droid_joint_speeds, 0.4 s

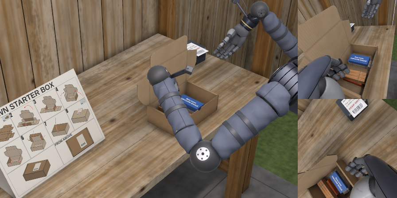R joints 40 19 -23 110 52 -99 118, 543 -47 240, 6 91 -42, 49 -39 -78, 68, tips 15 5 125, 21 89 125, 4 88 126, -13 89 122, -27 89 109. L joints 20 52 -3 107 89 -85 -11, 462 285 188, -20 -28 -94, -76 65 -4, 58, tips 15 -10 124, 21 -83 125, 4 -83 126, -12 -84 122, -27 -86 109. Torso joints 735. Base. Camera -476 1336 1180, 59 -57 -58, -69 -72 1

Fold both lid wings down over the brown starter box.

[0.00, 0.00, 0.00, 0.00, 0.00, 0.00, 0.00, 0.28, 0.000, 0.000, 0.000, 0.000, 0.000, 0.000, 0.000, 0.000, 0.000, 0.000, 0.000, 0.000, 0.000, 0.000, 0.000, -0.09, 0.06, 0.14, -0.06, 0.04, 0.04, 0.59, 0.39, 0.000, 0.000, 0.000, 0.000, 0.000, 0.000, 0.000, 0.000, 0.000, 0.000, 0.000, 0.000, 0.000, 0.000, 0.000, 0.000, 0.000, 0.000, 0.000]
